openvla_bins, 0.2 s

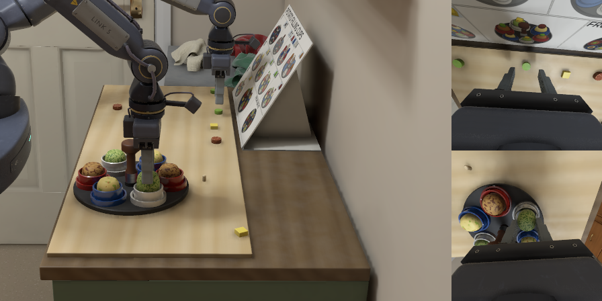R -151 42 1416, -4 92 39, 4 39 -92, 39. L -18 -144 1918, -4 92 39, 4 40 -92, 49. Base. Camera 682, 3 -92 -39

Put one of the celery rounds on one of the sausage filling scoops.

128 136 131 128 128 128 86 127 142 134 128 128 128 108 128 128 128
